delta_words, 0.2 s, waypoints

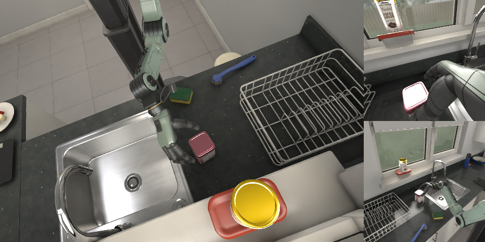R -77 689 225, 67 73 -14, -20 0 -98, 103, tips 19 -5 148, 27 117 150, 5 117 150, -16 118 146. Camera 813, -15 90 41, 99 17 0

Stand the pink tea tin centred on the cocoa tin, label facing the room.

R left 2 down 1 near 5 ccw 9 tipright 1 close 1t500500500i500500500m500500500r500500500
